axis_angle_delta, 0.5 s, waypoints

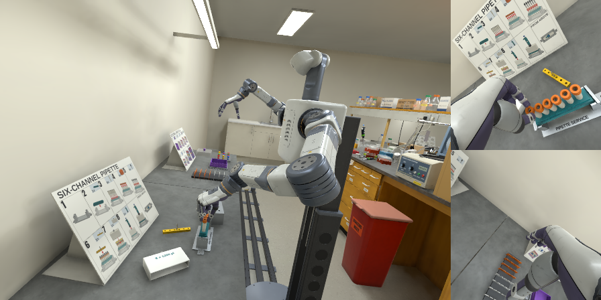R 376 -409 462, 0 0 -100, 100 0 0, 96, tips 15 -12 123, 21 106 124, 4 106 125, -13 107 122, -28 104 102. L 445 235 117, 4 0 -100, -100 -5 -4, 4, tips 16 -34 125, 16 -61 125, 7 -45 64, -10 -42 57, -22 -41 52. Base. Camera 434 1026 565, -4 -98 -22, -99 2 12

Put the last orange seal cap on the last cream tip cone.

right position: 0.0 0.0 0.0
left position: 0.0 0.0 -0.7; rotation: -0.04 -1.00 -0.02 0.1; gripper: 0.0; thumb: 0.1 -0.8 -0.2; index: 0.1 0.7 -0.2; middle: 0.0 0.0 0.0; ring: 0.0 0.0 0.0; little: 0.0 0.0 0.0
base: 0.0 0.0 0.0
